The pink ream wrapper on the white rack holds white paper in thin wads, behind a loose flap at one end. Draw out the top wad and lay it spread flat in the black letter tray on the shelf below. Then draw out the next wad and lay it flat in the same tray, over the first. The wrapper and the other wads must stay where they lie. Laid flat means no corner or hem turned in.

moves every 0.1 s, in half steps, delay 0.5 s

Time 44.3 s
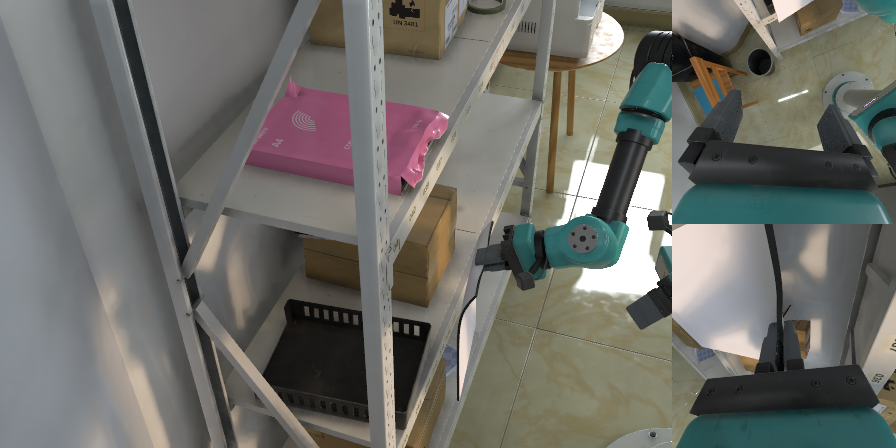C540 R550748523411538526464407511005 L607721461454585526576523561094

R403508524504498509500
R404506525501498510500
R405506524501500510500
R404508525504500509500
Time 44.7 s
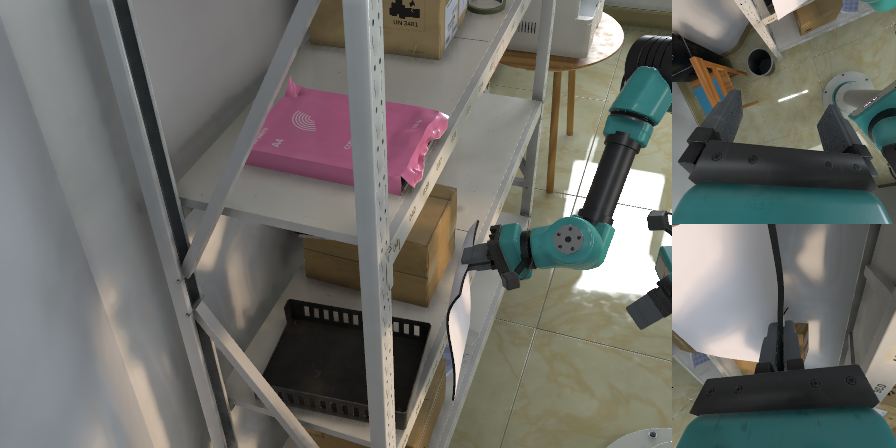C540 R542749526411536527466407510005 L607721461454585526576523561094

R412516525502498508500
R419520525502498508500
R423526520
R425530521501500505500
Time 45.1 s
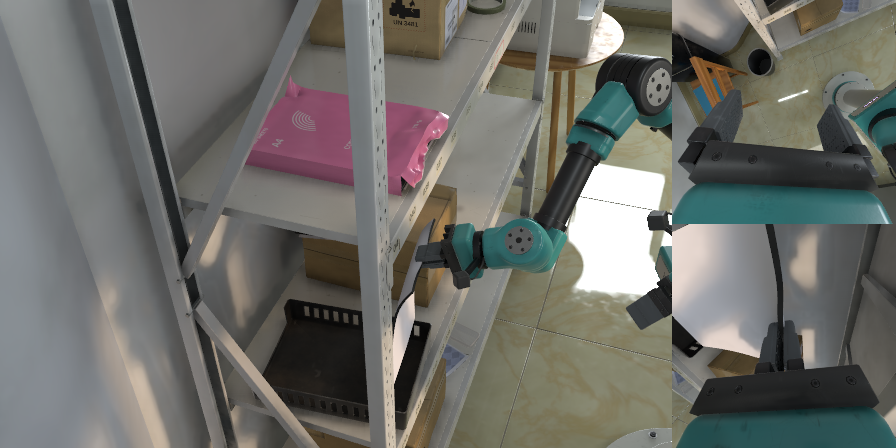C540 R521750531409530527471405509005 L607721461454585526576523561094

R429528523500500507500
R427530522
R427526522501500505500
R426522520503500506500
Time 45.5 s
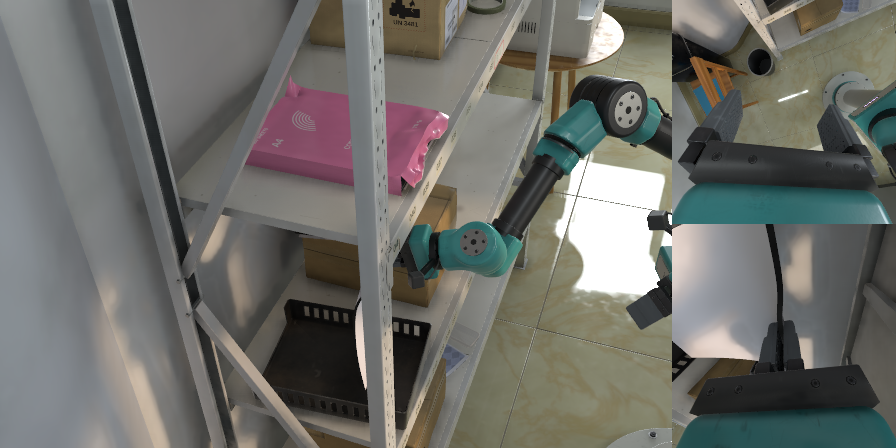C540 R502754536407525527476403507005 L607721461454585526576523561094

R424514523504500509500
R426506520503500511500
R439500518501500510500
R452498511502498508500
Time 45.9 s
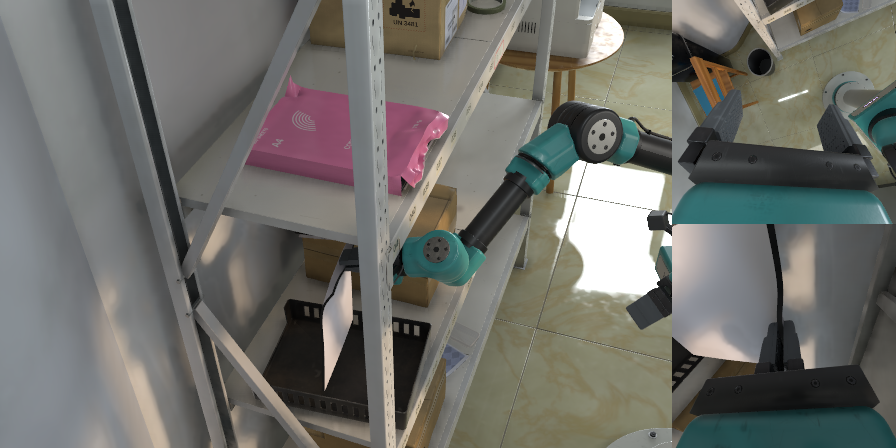C540 R486760541407523528478403507005 L607721461454585526576523561094

R456496512502498508500
R463512511501498505500
R475534507498496499500
R489550503496496491500
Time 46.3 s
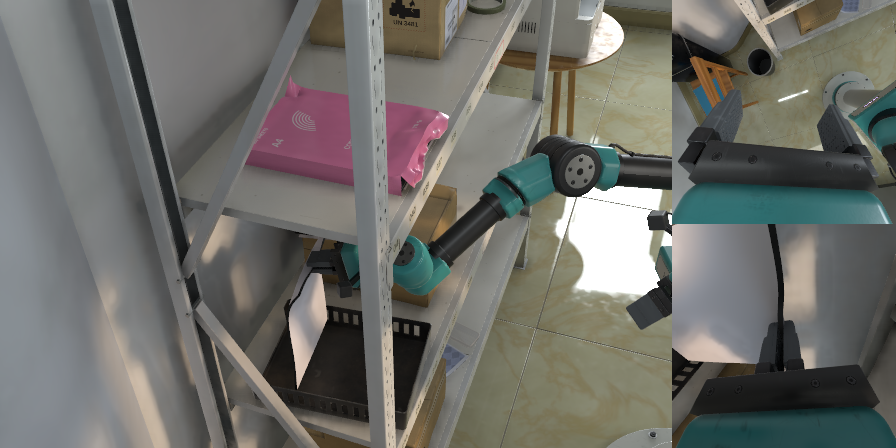C540 R469764546406518528483402505005 L607721461454585526576523561094

R504562498495500481500
R519562495493504475500
R532552489493504475500
R542542487495502476500
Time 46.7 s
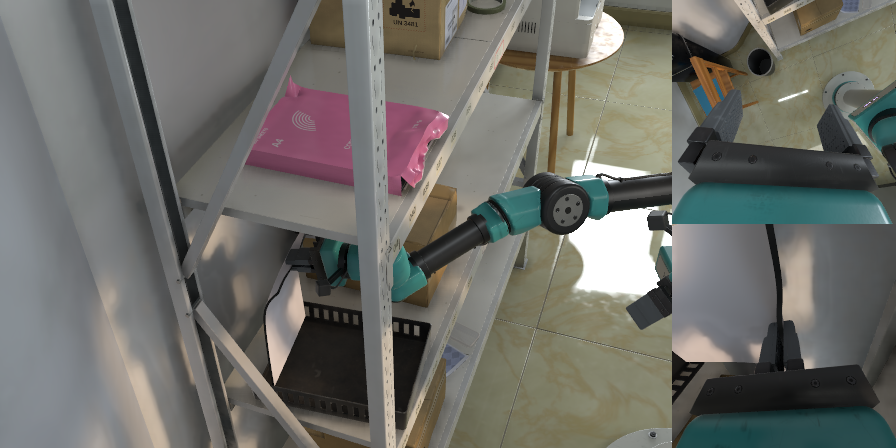C540 R460765548405514527486401504005 L607721461454585526576523561094

R546540488494502478500
R551544488493502480500
R555548485494500483500
R558556483495500481500
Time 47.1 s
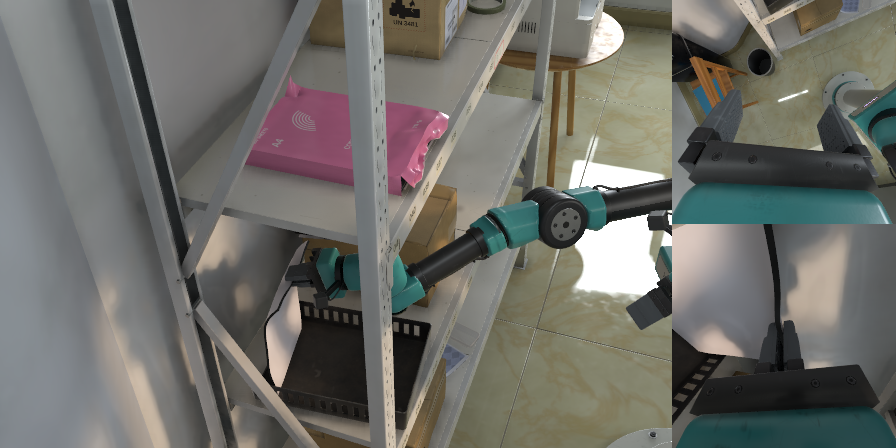C540 R460777548407527526474404508005 L607721461454585526576523561094

R558558483495500481500
R558560483495500481500
R561564482494500478500
R562566481492500474500
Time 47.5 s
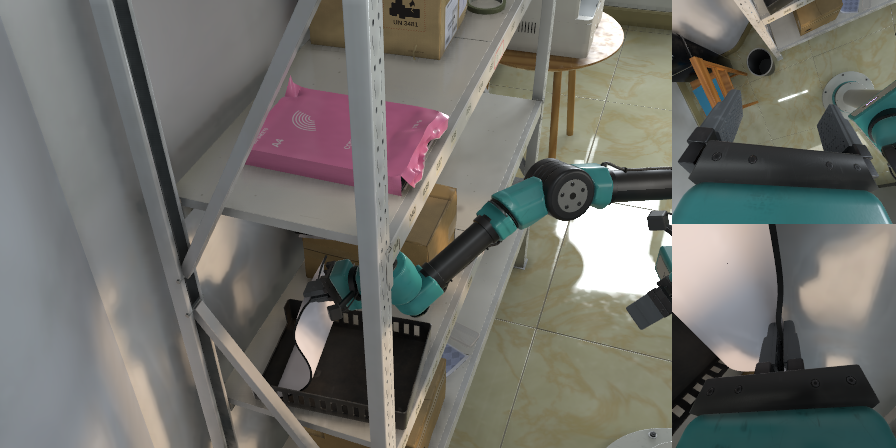C540 R470786545413541526460409512005 L607721461454585526576523561094

R564568482491500472500
R561564482492500470500
R564562482492500470500
R565558480492500470500
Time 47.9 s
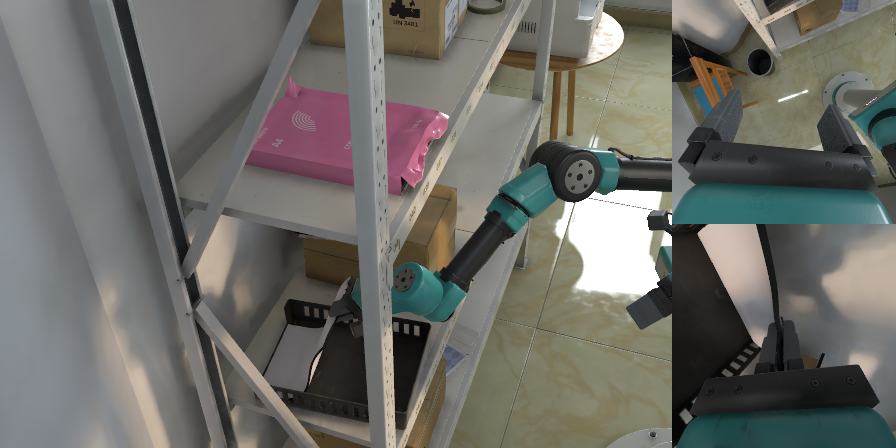C540 R482799542419553524449415515005 L607721461454585526576523561094

R561550482491500472500
R555548485492500474500
R542548487495500481500
R526540492496500486500
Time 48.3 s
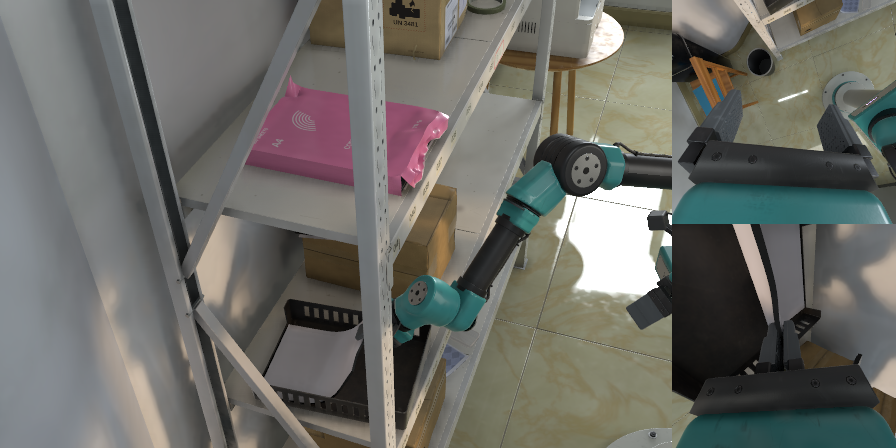C540 R496813538431569520434428519005 L607721461454585526576523561094

R511520497
hold
R500500500501500498500
hold
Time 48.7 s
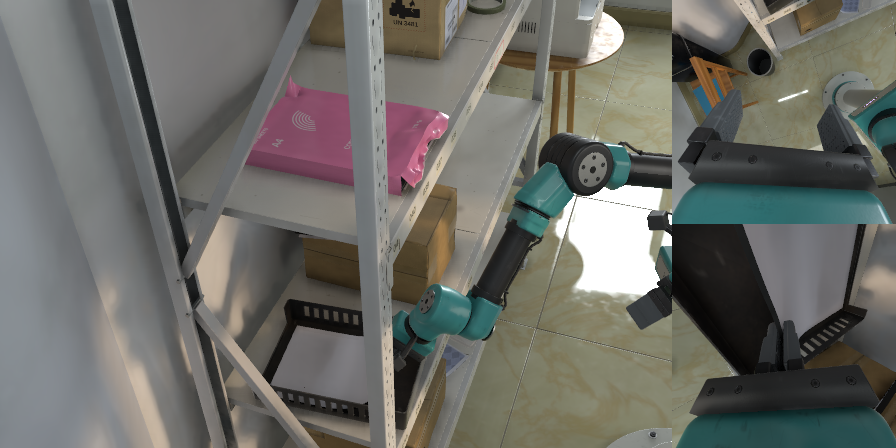C540 R509825534446583515421444523005 L607721461454585526576523561094

R500500500499500497500
hold
hold
R503498499500500500510
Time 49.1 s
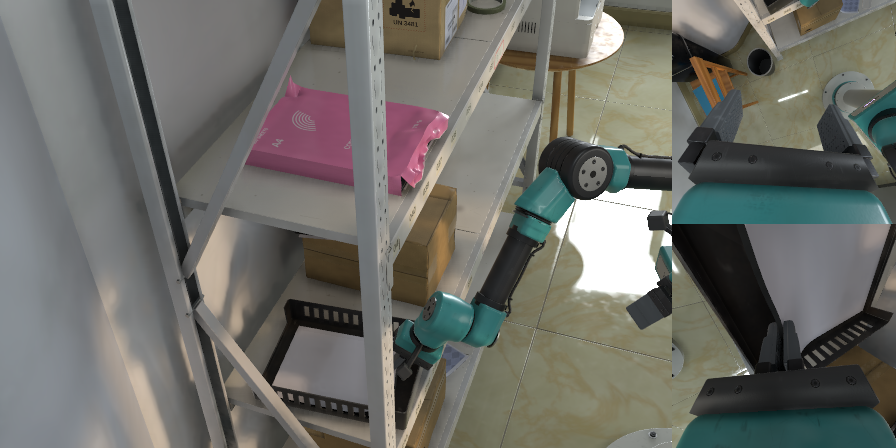C540 R512831533451586514417449524005 L607721461454585526576523561094

R505494499
R513482498
R519470495
R528456491
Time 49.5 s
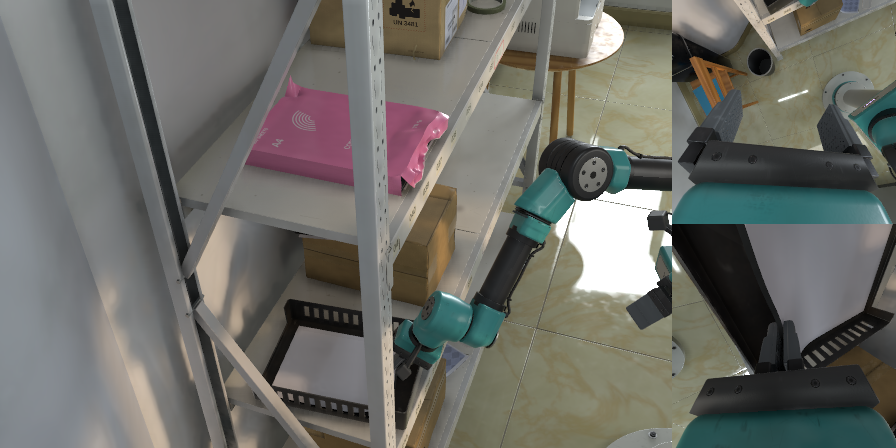C540 R512831533452587514417450524005 L607721461454585526576523561094

R537446489501500503500
R547432486
R554424483502502504504
R559416481503500506500
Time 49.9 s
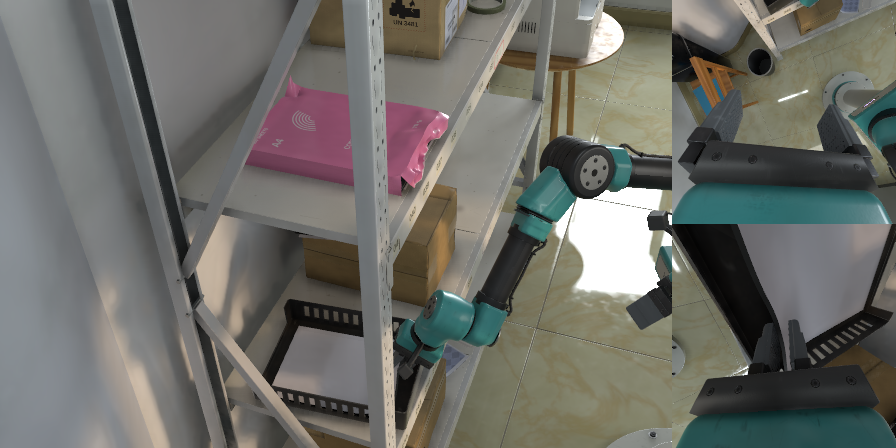C540 R513829533452586514417450524015 L607721461454585526576523561094

R560416484503500506500
R560412488501502505500
R557412494501502505500
R554408506501502505500
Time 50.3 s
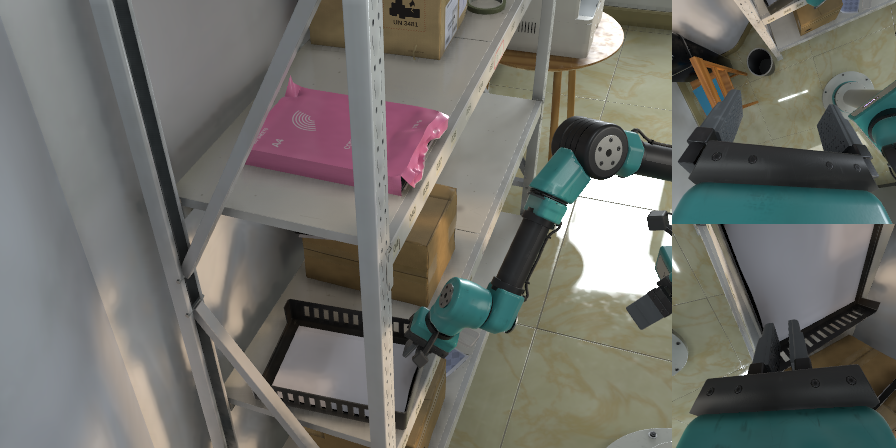C540 R521817530450586514418448524015 L607721461454585526576523561094

R551408516501504505500
R550408522502504504500
R549406526502504504500
R543404525502504504500
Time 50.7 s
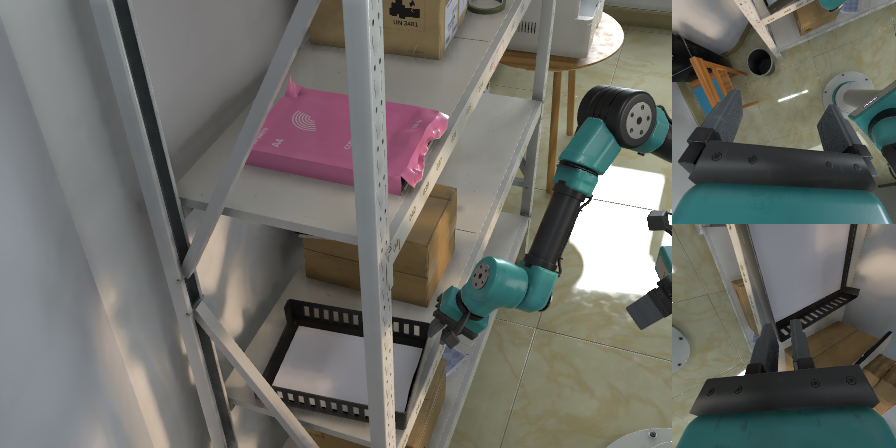C540 R534799527446583516421444523019 L607721461454585526576523561094

R535404523501506505514
R526398515502506508500
R513396510504504509525
R502394504506502510500
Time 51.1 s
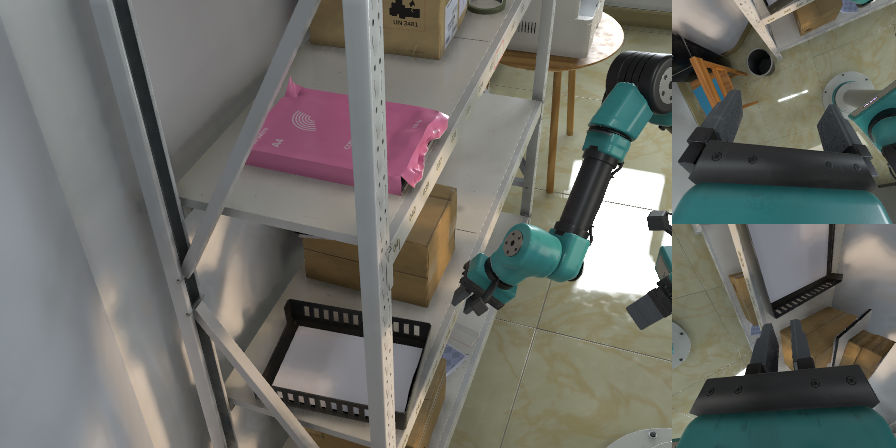C540 R546779530443580518424440524019 L607721461454585526576523561094

R499392502506504513520
R495392501505504515500
R488396505507504516509
R476402509507502520500
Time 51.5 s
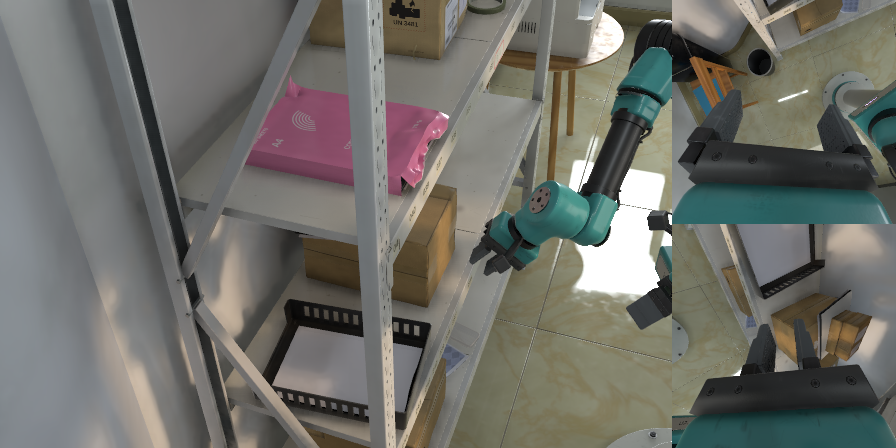C540 R554758535440577521427436526030 L607721461454585526576523561094

R461416515509502524500
R447428524512504528500
R442438524512504528500
R460464516508502518500
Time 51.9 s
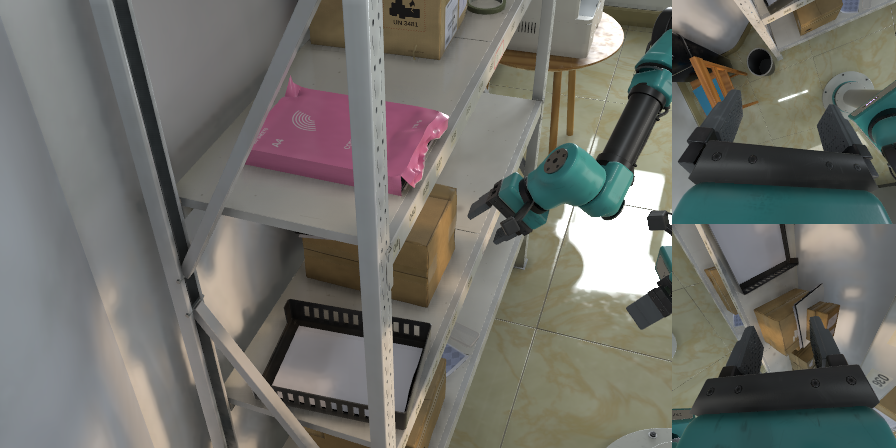C540 R554735535434571525434429525059 L607721461454585526576523561094

hold
R497500501
hold
R496502500500500500492
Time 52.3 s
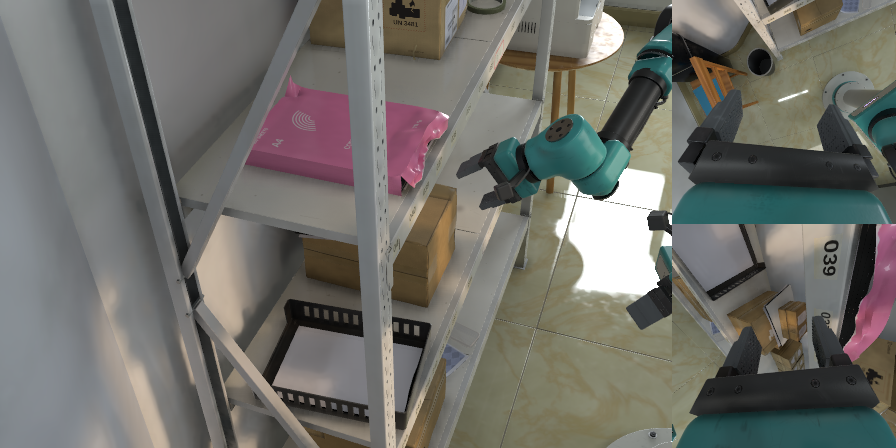C540 R547716539424557531447418522064 L607721461454585526576523561094

R480502507
R465502517500500500493
R463502516
R470500512
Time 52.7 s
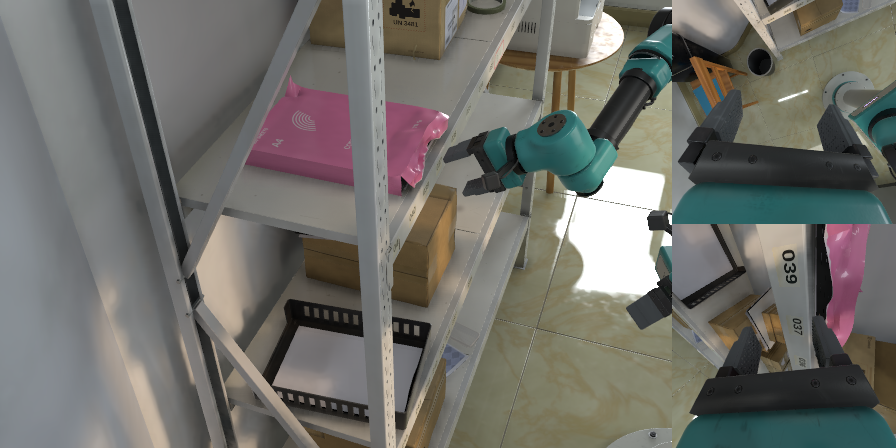C540 R542711541420550534454413519064 L607721461454585526576523561094

R476498509
R481496510
R488488505
R496480502499500497497
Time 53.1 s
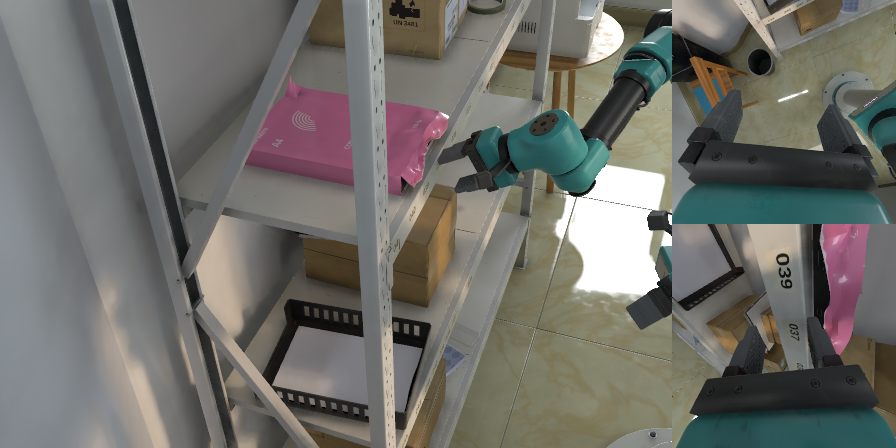C540 R538711542420550534454413519054 L607721461454585526576523561094

R500476500497500494500
R500476500494500490496
R500480500493500484500
R497482501493500480495
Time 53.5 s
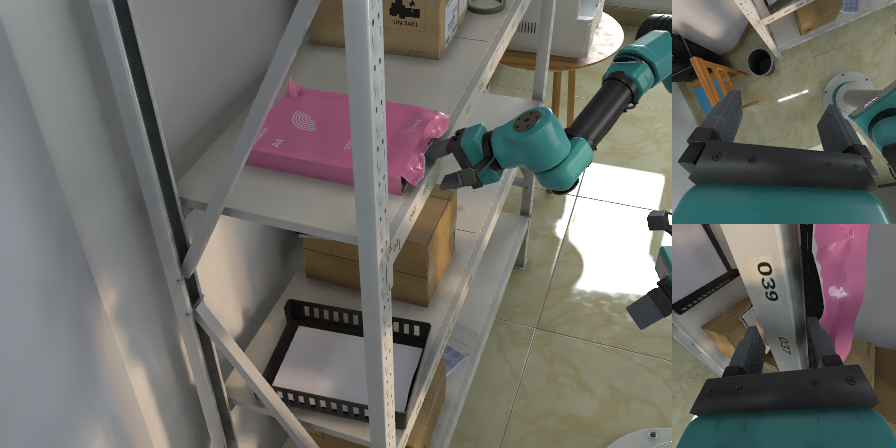C540 R532711544420550534454413519054 L607721461454585526576523561094

R497482501491500479500
R497482501491500479500
R500490500494500487500
hold
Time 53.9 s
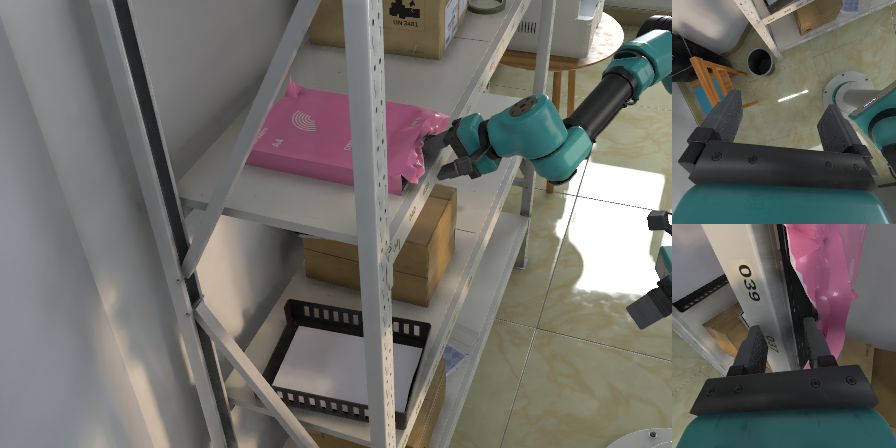C540 R532706545423554532450416521047 L607721461454585526576523561094

hold
hold
hold
hold
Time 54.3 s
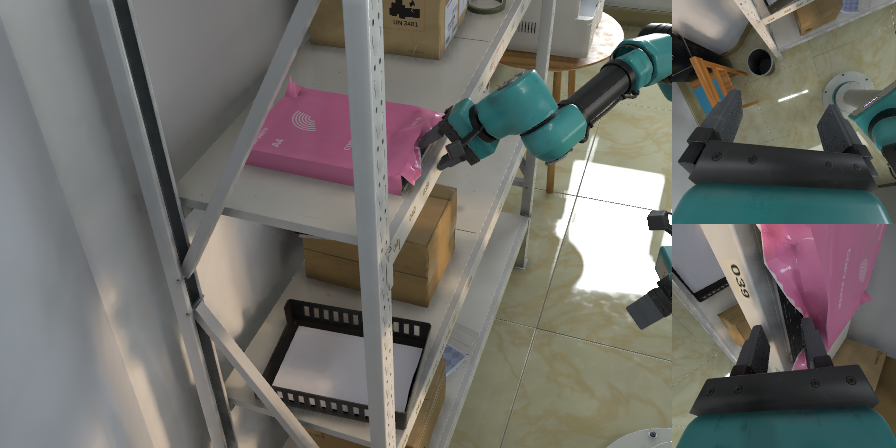C540 R531702545432568528437426526041 L607721461454585526576523561094

hold
R495496501499500497493
R491494504499500495488
R487496506499502495500
R484496507497502494495
R484498507498500492500
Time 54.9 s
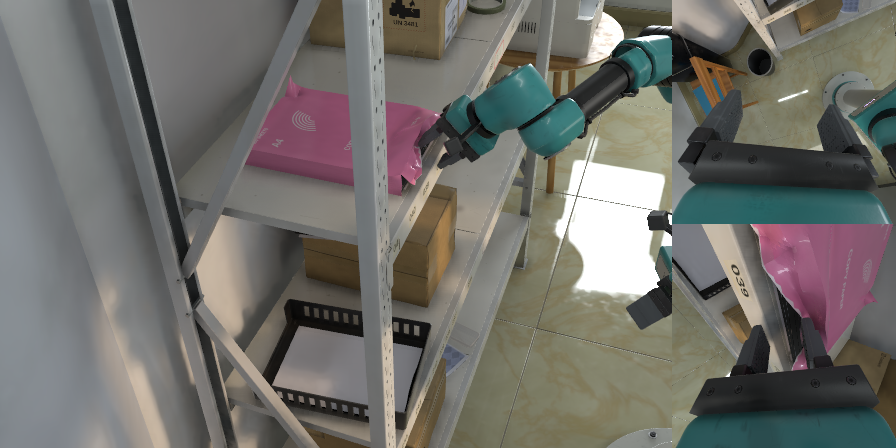C540 R531702545433569527436428527041 L607721461454585526576523561094

R484500507498500492500
R485502505497500494500
R487504506498500496500
R493502505499500497500
